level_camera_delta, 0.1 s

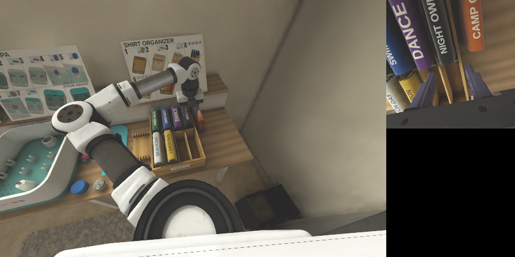R -14 452 457, 0 100 0, 97 0 24, 50. Base. Camera 642, 0 78 62, 100 0 0

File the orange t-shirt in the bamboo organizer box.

R528491540501500500500 B500500500
